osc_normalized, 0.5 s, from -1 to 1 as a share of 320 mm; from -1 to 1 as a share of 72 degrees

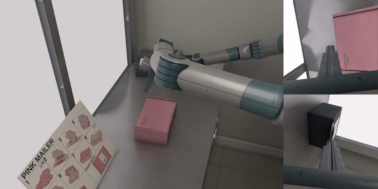R 803 -547 84, 97 -9 -22, 23 7 97, 0. L 714 -90 207, 35 -7 -93, -93 -9 -34, 0. Base. Camera 304 962 1051, 30 -73 -61, -93 -35 -4

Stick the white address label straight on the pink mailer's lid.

[-0.045, 0.013, 0.174, 0.000, 0.000, 0.000, 1.00, -0.001, 0.000, 0.001, 0.000, 0.000, 0.000, 1.00, 0.000, 0.000, 0.000]
